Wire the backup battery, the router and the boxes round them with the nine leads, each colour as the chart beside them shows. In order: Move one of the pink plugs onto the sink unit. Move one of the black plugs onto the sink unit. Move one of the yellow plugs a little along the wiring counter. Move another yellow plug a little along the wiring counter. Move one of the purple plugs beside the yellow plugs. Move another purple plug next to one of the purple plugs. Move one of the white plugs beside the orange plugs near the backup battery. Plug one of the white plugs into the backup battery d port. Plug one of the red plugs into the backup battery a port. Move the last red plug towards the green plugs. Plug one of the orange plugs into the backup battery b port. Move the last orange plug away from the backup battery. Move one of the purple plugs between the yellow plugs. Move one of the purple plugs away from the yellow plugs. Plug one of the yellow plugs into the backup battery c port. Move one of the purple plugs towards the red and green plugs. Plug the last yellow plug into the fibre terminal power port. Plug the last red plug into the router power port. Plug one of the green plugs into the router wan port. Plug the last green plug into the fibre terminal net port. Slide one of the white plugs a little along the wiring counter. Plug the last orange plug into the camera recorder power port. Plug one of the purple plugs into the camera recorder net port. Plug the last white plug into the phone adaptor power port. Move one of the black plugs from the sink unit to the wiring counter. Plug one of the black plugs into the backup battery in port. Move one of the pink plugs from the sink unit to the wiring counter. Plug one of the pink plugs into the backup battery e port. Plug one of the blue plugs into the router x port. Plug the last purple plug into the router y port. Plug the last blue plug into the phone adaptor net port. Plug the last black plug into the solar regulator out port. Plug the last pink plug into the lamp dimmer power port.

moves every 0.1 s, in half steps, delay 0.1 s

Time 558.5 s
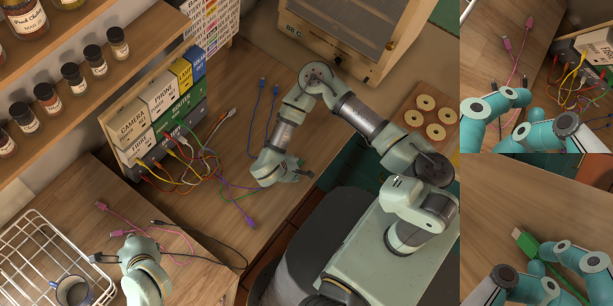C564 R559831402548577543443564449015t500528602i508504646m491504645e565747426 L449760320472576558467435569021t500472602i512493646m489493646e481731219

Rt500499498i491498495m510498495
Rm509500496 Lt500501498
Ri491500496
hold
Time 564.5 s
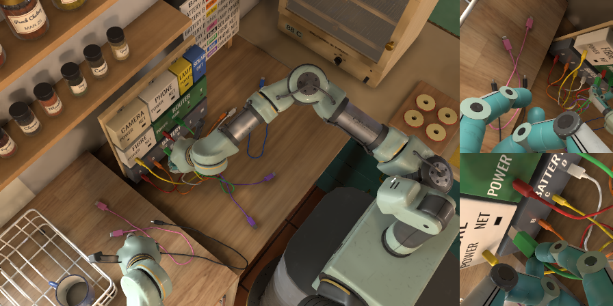C564 R463789390454580538559560446014t500527600i508503645m492503645e549722403 L449760320472576558467435569021t500472602i512493646m489493646e481732220

R483508511498496501500
Lt500501498
hold
hold
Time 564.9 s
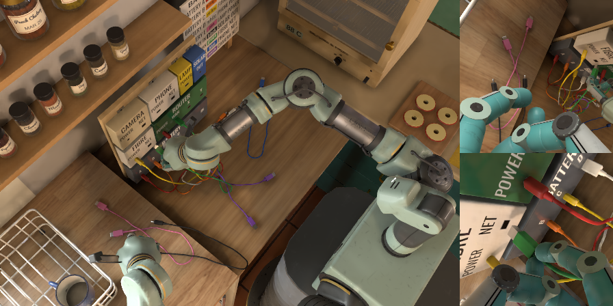C564 R459791392452580536560560447014t500527600i508503645m492503645e548724403 L449760320472576558467435569020t500472600i512493646m489493646e481732220

Lt500500501
hold
Lt500499502
R500498503503502503500 Lt500499502
R497500503504504505500
R493502504507504505500 Lt500501498
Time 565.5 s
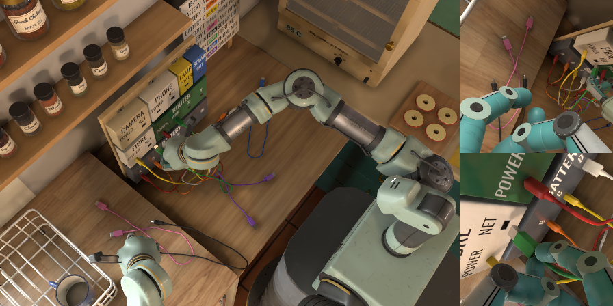C564 R459791392452580537560561447014t500527600i508503645m492503645e548724402 L449760320472576558467435569021t500471602i512493646m489493646e481732220

R491502502507504505500
Lt500501498
hold
hold
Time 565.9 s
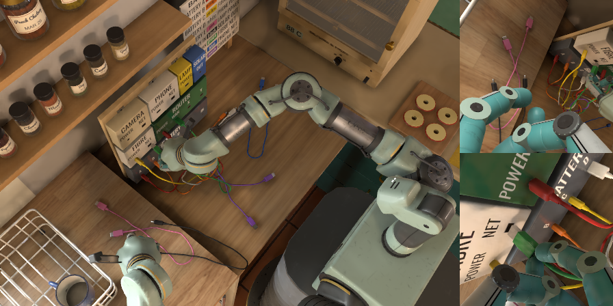C564 R457792393451577540557563448014t500527600i508503645m492503645e546725401 L449760320472576558467435569020t500472600i512493646m489493646e481732220

Lt500500501
hold
Lt500499502
R501498502 Lt500499502
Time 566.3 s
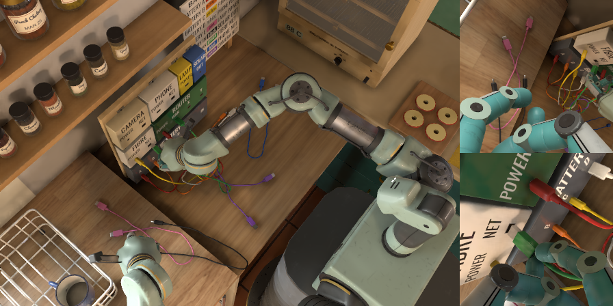C564 R457792393451577541557564448014t500527600i508503645m492503645e546725401 L449760320472576558467435569020t500472601i512493646m489493646e481732220

R498498504499498498500
R495502504497498497500 Lt500500498
R494502505 Lt500501497
R495502504 Lt500501498
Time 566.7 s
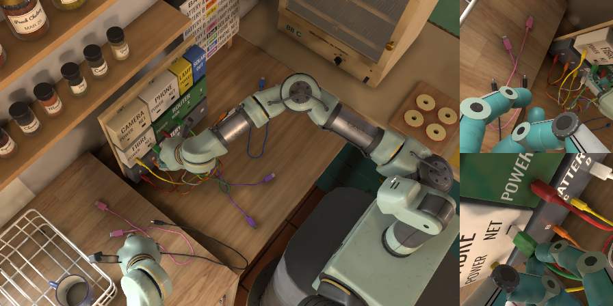C564 R456792393452578539558562448014t500527600i508503645m492503645e546726401 L449760320472576558467435569021t500472600i512493646m489493646e481732220

R495498504
R498496504
Lt500500501
hold
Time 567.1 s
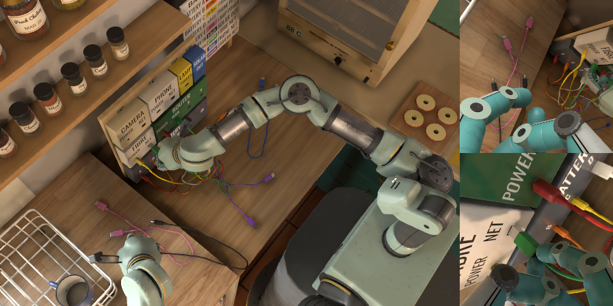C564 R456792393452578539559562448015t500527600i508505646m492504646e546727400 L449759320472576558467435569020t500472600i512493646m489493646e481732220

Lt500499502
hold
hold
R506496500 Lt500501498
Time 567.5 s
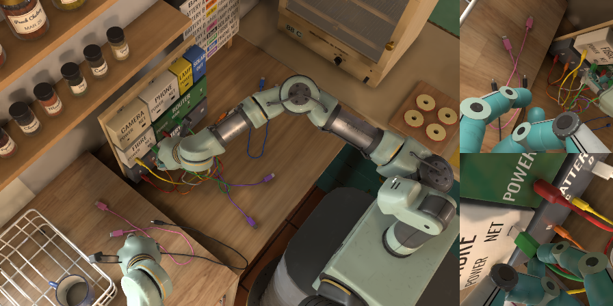C564 R456792394452578539559562448015t500527600i508505646m492505646e546727400 L449760320472576558467435569021t500471602i512493646m489493646e481732220

R510496497
R513496494
R515498490
R514496491
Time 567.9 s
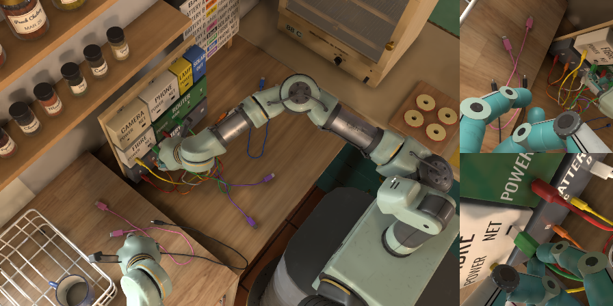C564 R457792393452578539559562448015t500527600i508504645m492504645e546726401 L448760320472576558467435569020t500473600i512493646m489493646e481732220

Lt500500501
Lt500499501
Lt500499502
Lt500499502
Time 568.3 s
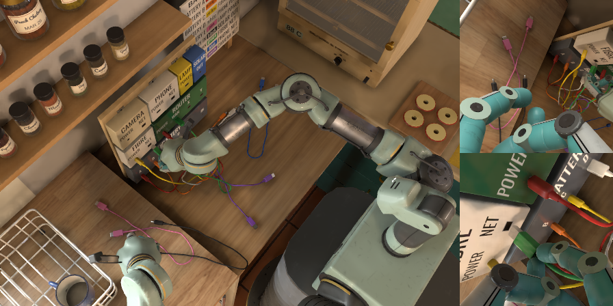C564 R457792392452578539558562448015t500527600i508504645m492504645e546725401 L449760320472576558467435569021t500472601i512493646m489493646e481732220

hold
R503496503499500498500 Lt500501498
R501492504499498496500
R500490506
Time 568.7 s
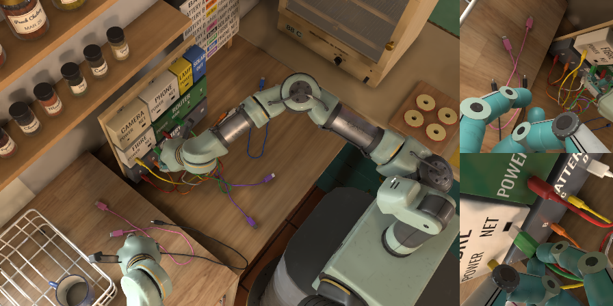C564 R457792393452579539559562448015t500527600i508504645m492504645e546725401 L449760320472576558467435569020t500472600i512493646m489493646e481732220

R501490504499498496500
hold
hold
Lt500499501
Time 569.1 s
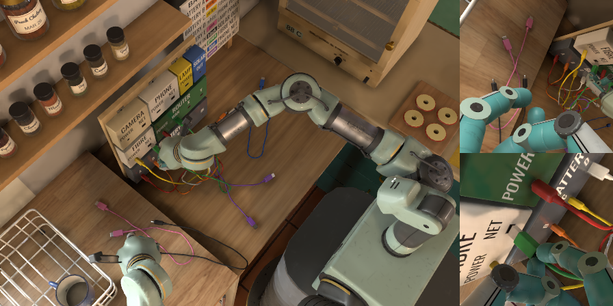C564 R457791393453580538561560448015t500527600i508504645m492504645e546725400 L449760320472576558467435569020t500473600i512493646m489493646e481732220

R504498499 Lt500499502
Lt500499502
R501500502
R498502501 Lt500501498
R495502504499500498500
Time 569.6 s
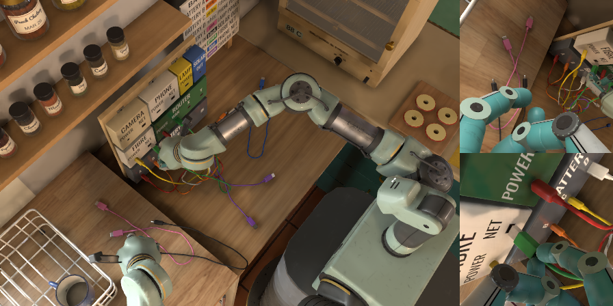C564 R457791393454580538561560448014t500527600i508504645m492504645e546725400 L449760320472576558467435569021t500472602i512493646m489493646e481732220

R494502502
R495500504
R497498503
R498496504 Lt500500501
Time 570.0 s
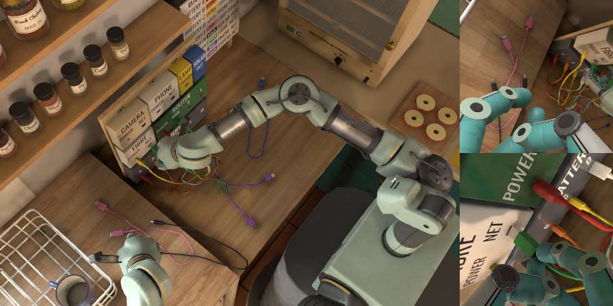C564 R456792394454581538561559448015t500527600i508504645m492504645e545727400 L449760320472576558467435569020t500473600i512493646m489493646e481732220

Lt500499501
R503496503 Lt500499502
Lt500499502
hold
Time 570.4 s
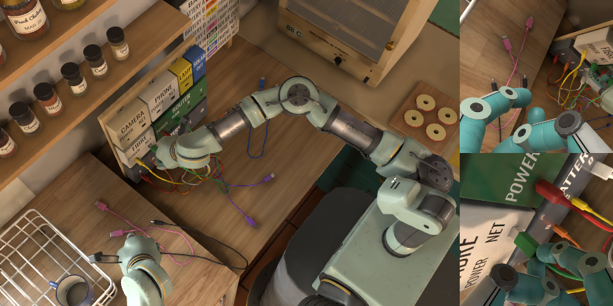C564 R455792394454581538561559448015t500527600i508504645m492504646e545727400 L449760320472576558467435569021t500472601i512493646m489493646e481732220

Lt500500498
R503496503 Lt500501497
R500494506 Lt500501498
R496492508
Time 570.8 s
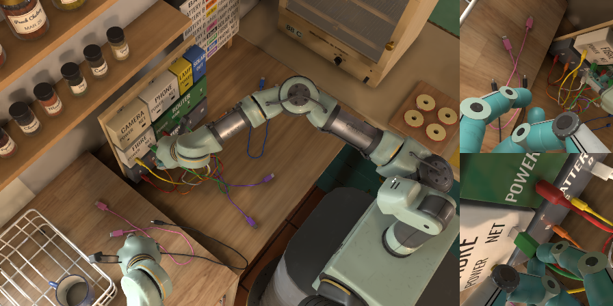C564 R455792394454581538561559448015t500527600i508504645m492505646e545727400 L449760320472576558467435569020t500472599i512493646m489493646e481732220

R490490513
R487490516 Lt500500501
R483490520
R481492521t500501501 Lt500499502
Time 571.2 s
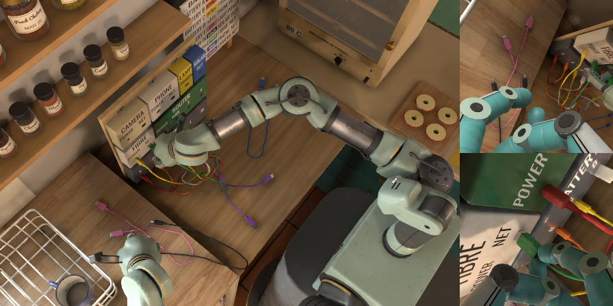C564 R454791395455581537562559448017t500527600i508507646m492508646e545727399 L449759320472576558467435569020t500472600i512493646m489493646e481732220

R478490524t500501502i491494495m509494495 Lt500499502
R479492525i491491494
R481494521m509491494 Lt500500498
R484494521t500499498i490491494m509492494 Lt500501497
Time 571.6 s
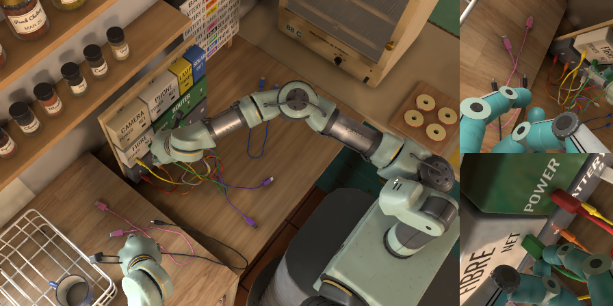C564 R452790396455581537562558447022t500528602i509512647m492512647e544729397 L449759320472576558467435569021t500471602i512493646m489493646e480732220

Lt500501498
R492498515
R502502506
R512506498 Lt500500501
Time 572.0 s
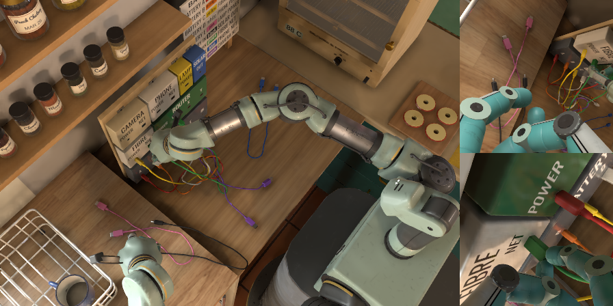C564 R451790397455581537562558447024t500527600i509514647m492514647e543729397 L449759320472576558467435569020t500472600i512493646m489493646e480732220

R519508492
R519506492 Lt500499502
R516502494t500501502
Ri491497496m509498496
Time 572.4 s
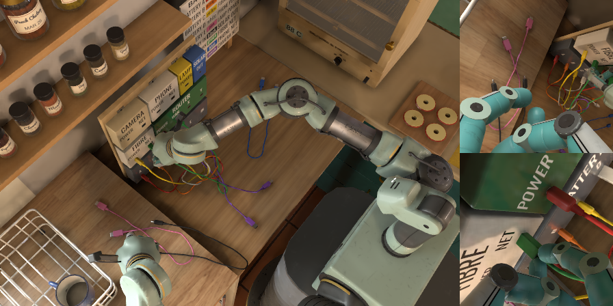C564 R453792396454581538561559448015t500527600i508505645m492505645e545727399 L448760320472576558467435569021t500472602i512493646m489493646e480732220

Rt500501502i492498496m510500496 Lt500501498
Rt500500499i493498497
Rt500499498i494497497m508500496
hold
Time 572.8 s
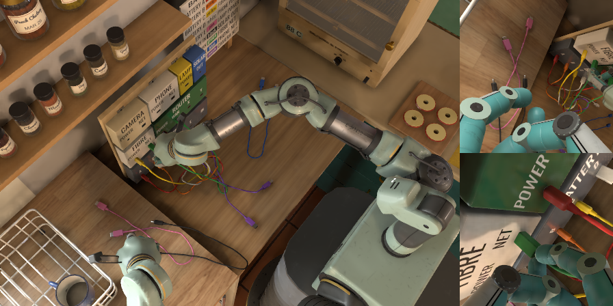C564 R454791395454580538561559448013t500528600i507504645m493505645e545727399 L449760320472576558467435569020t500473600i512493646m489493646e481732220

Ri506504500m494504500
hold
Rt500500501i506505500m493504500 Lt500499501
R504498499t500501501i505503500m494503500 Lt500499502
Rt500501502i501500501m499500501 Lt500499502
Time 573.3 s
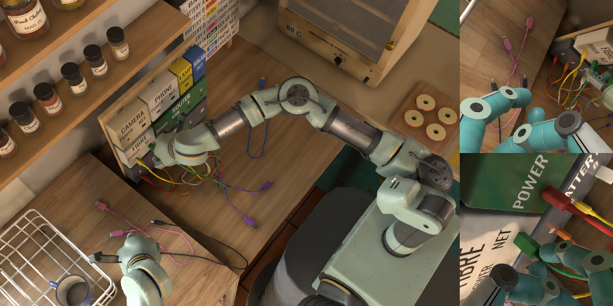C564 R454792395454580538561559448022t500527600i512508645m488508645e545727399 L449760320472576558467435569020t500472600i512493646m489493646e481732220

Rt500501502m501499502
Ri499499502m502498502 Lt500501498
Rt500500498
Rt500499497
